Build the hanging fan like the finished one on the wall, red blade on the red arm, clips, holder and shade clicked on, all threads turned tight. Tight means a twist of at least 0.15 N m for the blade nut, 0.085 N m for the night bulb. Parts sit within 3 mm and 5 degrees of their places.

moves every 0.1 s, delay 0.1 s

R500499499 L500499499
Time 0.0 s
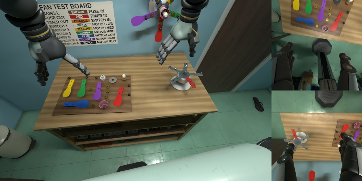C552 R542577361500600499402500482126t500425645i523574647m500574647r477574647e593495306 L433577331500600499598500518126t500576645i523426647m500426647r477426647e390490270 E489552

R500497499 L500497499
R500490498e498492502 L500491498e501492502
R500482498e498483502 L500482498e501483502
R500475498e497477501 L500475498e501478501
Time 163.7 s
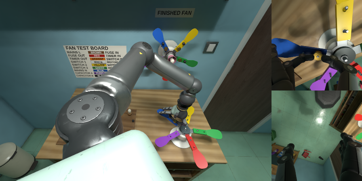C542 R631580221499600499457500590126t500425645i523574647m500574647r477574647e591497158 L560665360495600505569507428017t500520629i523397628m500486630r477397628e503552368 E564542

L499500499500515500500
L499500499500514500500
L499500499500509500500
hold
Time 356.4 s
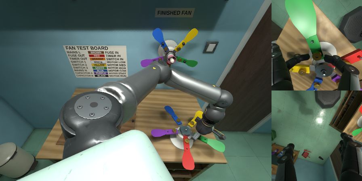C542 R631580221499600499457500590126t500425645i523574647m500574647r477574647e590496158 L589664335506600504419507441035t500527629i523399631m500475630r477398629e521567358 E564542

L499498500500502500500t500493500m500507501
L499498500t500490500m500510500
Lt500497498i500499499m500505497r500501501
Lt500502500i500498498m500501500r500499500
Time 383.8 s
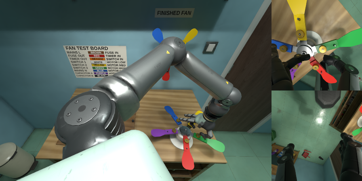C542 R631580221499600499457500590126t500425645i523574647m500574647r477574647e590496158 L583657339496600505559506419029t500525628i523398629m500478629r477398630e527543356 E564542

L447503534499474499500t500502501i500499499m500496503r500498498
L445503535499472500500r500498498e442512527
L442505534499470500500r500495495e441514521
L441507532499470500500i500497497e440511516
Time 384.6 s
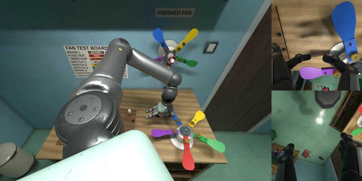C542 R631579221499600499457500590126t500425645i523574647m500574647r477574647e590496158 L536662366495600500599505491028t500524629i523399631m500478631r477402633e477551373 E564542

L440520515500469499500
L438523511500469500500
L445521509500472500500
L451520508500474500500
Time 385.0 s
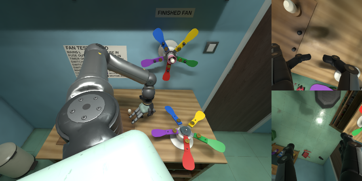C542 R631580221499600499457500590126t500425645i523574647m500574647r477574647e591496158 L510671373497600498593504537029t500524629i523399631m500478631r477402633e453555370 E564542

L460519507501478500500
L470517505501484500500
L482515502500491500500
L492512500500496499500
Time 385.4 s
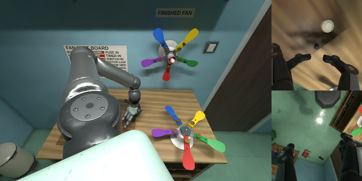C542 R631580221499600499457500590126t500425645i523574647m500574647r477574647e591496158 L493680377497600498576504565029t500524629i523400631m500478631r477402633e443556366 E564542

L498507499
hold
hold
hold
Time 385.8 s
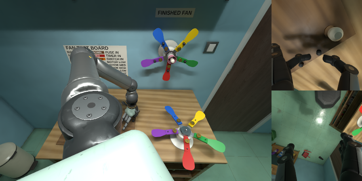C542 R631580221499600499457500590126t500425645i523574647m500574647r477574647e591496158 L491684377498600497574503568029t500524629i523400631m500478631r477402633e443556366 E564542

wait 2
L501498499
hold
L500499498
hold
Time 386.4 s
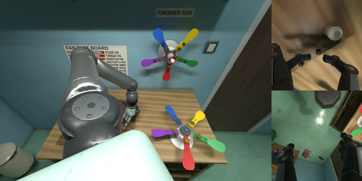C542 R631580221499600499457500590126t500425645i523574647m500574647r477574647e591496158 L491683377498600497574503568029t500524629i523400631m500478631r477402633e443556366 E564542

hold
L500499499
L501501499
L502503499
L502504499
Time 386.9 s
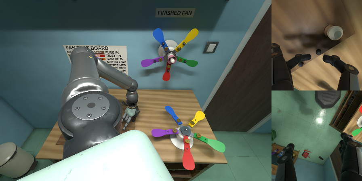C542 R631580221499600499457500590126t500425645i523574647m500574647r477574647e591496158 L491684377498600497574503568029t500524629i523400631m500478631r477402633e443556367 E564542

L502504499501499501500
L501504499
L500504499500500500500
L499504499
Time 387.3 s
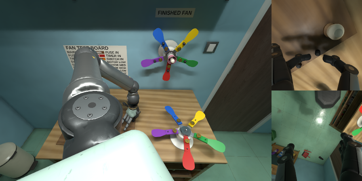C542 R631580221499600499457500590126t500425645i523574647m500574647r477574647e591496158 L492686377497600498573503568029t500524629i523400631m500478631r477402633e446557368 E564542

L500504499
L500504499
L499504499
L499504499
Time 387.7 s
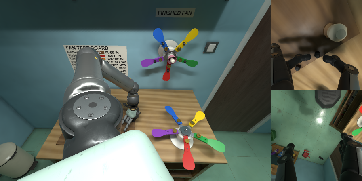C542 R631580221499600499457500590126t500425645i523574647m500574647r477574647e591496158 L492688377498600498573503568029t500524629i523400631m500478631r477402633e448558368 E564542

L500504498
L500503499
L499503499
L499502499
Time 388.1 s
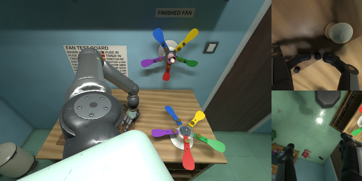C542 R631580221499600499457500590126t500425645i523574647m500574647r477574647e591496158 L492690377498600497573504568029t500524629i523400631m500478631r477402633e449558369 E564542

L500499499
Lt500500501r500498498
hold
Lr500495496
hold
Lr500494495
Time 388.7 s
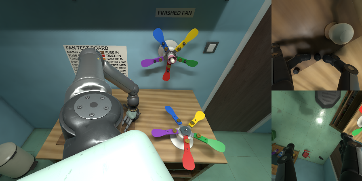C542 R631580221499600499457500590126t500425645i523574647m500574647r477574647e591496158 L492691377498600498573503568028t500524629i523400631m500478631r477402633e450559369 E564542

hold
Lr500498498
hold
hold
L499499498500501500500t500498501i500498498m500502500
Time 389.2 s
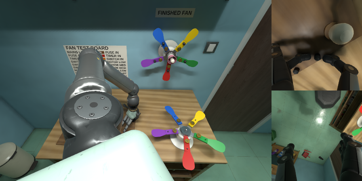C542 R631580221499600499457500590126t500425645i523574647m500574647r477574647e591496158 L492691377498600498573503568028t500524629i523400631m500478631r477398629e450559369 E564542

Lt500495500m500505500
L500499498
Lt500496500m500505500
Lt500497500m500505500
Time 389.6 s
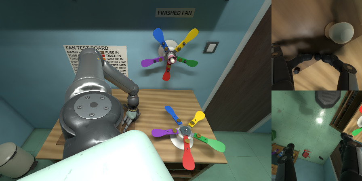C542 R631580221499600499457500590126t500425645i523574647m500574647r477574647e591496158 L492691377498600498574503567021t500520629i523400632m500482631r477397629e450558369 E564542

Lt500497500m500505500
Lt500497500m500505500
Lt500496500m500505500
Lt500500499m500502499r500501501
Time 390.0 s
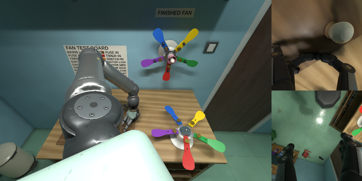C542 R631580221499600499457500590126t500425645i523574647m500574647r477574647e591496158 L492691377498600498574503567014t500518629i523400632m500486631r477397629e450559369 E564542

Lt500498498i500501500m500505497r500505505
L499498499i500504503r500506505
L499487498t500496498i500505504m500506497r500506505
L501472498i500503503r500506505
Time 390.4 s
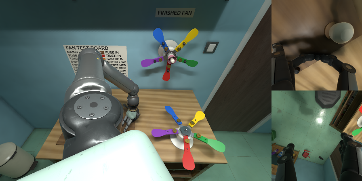C542 R631580221499600499457500590126t500425645i523574647m500574647r477574647e591496158 L492690377497600497574504567013t500518628i523405636m500487630r477402633e449558368 E564542

L506458497500502500500i500501501r500506505
L514450494t500497499i500501500r500507505
L531455490500500500500r500504503
L547466487500498500500
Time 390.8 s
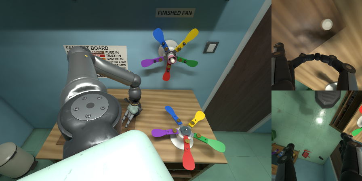C542 R631580221499600499457500590126t500425645i523574647m500574647r477574647e591496158 L497672376498600498575503566013t500518629i523408638m500488630r477409638e441555366 E564542

L556477485500498501500i500505503r500501501
L560482484500498501500i500507504r500501500
L561485482500497500500
L559487481500497500500
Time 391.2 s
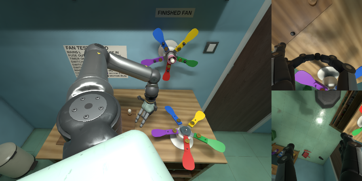C542 R631580221499600499457500590126t500425645i523574647m500574647r477574647e591496158 L521663369497600498573503568013t500518629i523414641m500488630r477411640e456555370 E564542

L558487478500497500500i500503502r500497498
L557489476500497500500
L558491473500496499500
L556493471501495499500
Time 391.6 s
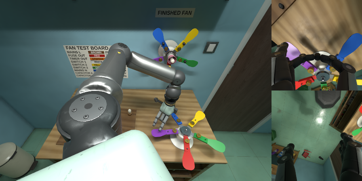C542 R631580221499600499457500590126t500425645i523574647m500574647r477574647e591496158 L547658360498600497569504572013t500518629i523417643m500488630r477412641e480555373 E564542

L554495469500495500500
L554496467500495500500e561500483
L552497466500494500500
L552497465501494499500
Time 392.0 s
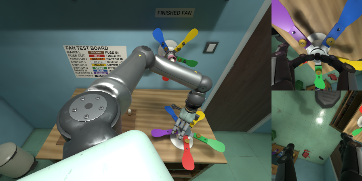C542 R631580221499600499457500590126t500425645i523574647m500574647r477574647e590496158 L571657346498600498563503577013t500518629i523417643m500488630r477411640e504556368 E564542

L545499468500494499500e550499474
L542499471500494499500e546492472
L534501478500494499500e538496475
L526505482500495500500e529504477
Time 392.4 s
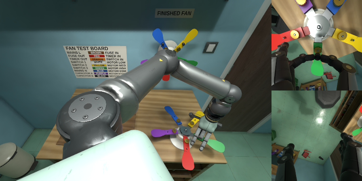C542 R631580221499600499457500590126t500425645i523574647m500574647r477574647e590496158 L590657333498600497556503583013t500518629i523417643m500488630r477411640e525555357 E564542

L515508490e517507484
L506510495500500499500e511507491
hold
L499502500
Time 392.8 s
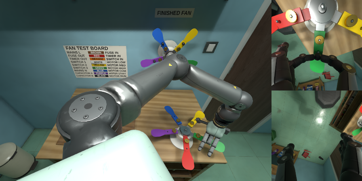C542 R631580221499600499457500590126t500425645i523574647m500574647r477574647e590496158 L596661328498600497553504585013t500518629i523417643m500488630r477411640e533556350 E564542

hold
hold
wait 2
L498499501
L497499501
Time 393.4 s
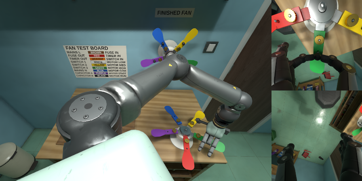C542 R631580221499600499457500590126t500425645i523574647m500574647r477574647e590496158 L596661328498600497553503585013t500518629i523417643m500488630r477411640e534557350 E564542

hold
hold
hold
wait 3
L496502496499500499500
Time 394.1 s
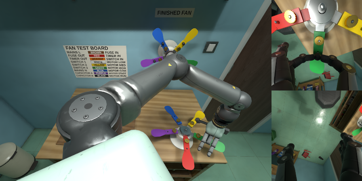C542 R631580221499600499457500590126t500425645i523574647m500574647r477574647e590496158 L596661329498600497553503585013t500518629i523417643m500488630r477411640e533557350 E564542

L494504492497500498500
L494503491496500498500
L495502493497500498500
hold
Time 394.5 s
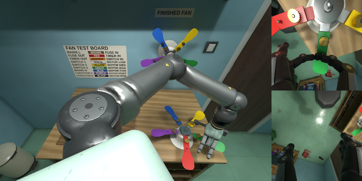C542 R631580221499600499457500590126t500425645i523574647m500574647r477574647e590496158 L595662326501600493553505584013t500518629i523417643m500488630r477411640e531558352 E564542

L498500498
hold
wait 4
L499500500
L499502501
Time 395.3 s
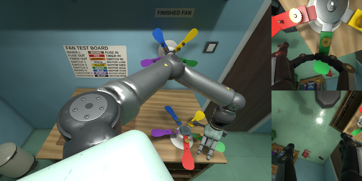C542 R631580221499600499457500590126t500425645i523574647m500574647r477574647e590496158 L594663325501600492553506584013t500518629i523417643m500488630r477411640e530558353 E564542

L499504500
L499505500
L499505500
L498499499
